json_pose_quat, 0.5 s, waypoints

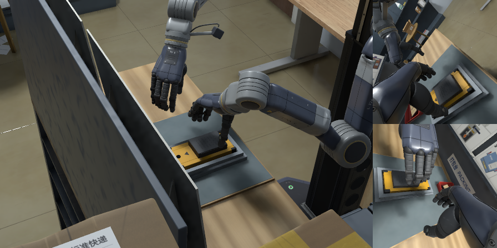R 485 -92 112, 0 0 -100, 69 72 1, 62, tips 15 9 125, 21 85 126, 4 86 125, -12 86 121, -28 88 109. L 452 54 107, 20 -4 -98, 5 100 -3, 85, tips 15 4 124, 21 -97 126, 4 -96 126, -13 -96 122, -28 -97 106. Base. Camera 977 917 1020, -35 -66 -66, -89 45 1
{"right": {"position": [0.485, -0.092, 0.112], "rotation": [0.002, 0.372, 0.928, 0.002], "gripper": 0.062, "thumb": [0.015, 0.009, 0.125], "index": [0.021, 0.085, 0.126], "middle": [0.004, 0.086, 0.125], "ring": [-0.012, 0.086, 0.121], "little": [-0.028, 0.088, 0.109]}, "left": {"position": [0.452, 0.054, 0.107], "rotation": [0.100, 0.026, 0.995, -0.019], "gripper": 0.085, "thumb": [0.015, 0.004, 0.124], "index": [0.021, -0.097, 0.126], "middle": [0.004, -0.096, 0.126], "ring": [-0.013, -0.096, 0.122], "little": [-0.028, -0.097, 0.106]}, "base": [0.000, 0.000, 0.000]}

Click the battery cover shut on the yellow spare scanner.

{"right": {"thumb": [0.015, 0.008, 0.124]}, "left": {"position": [0.454, 0.095, 0.146], "rotation": [0.098, 0.025, 0.995, -0.019], "gripper": 0.084, "thumb": [0.015, 0.003, 0.124], "ring": [-0.013, -0.097, 0.122]}}
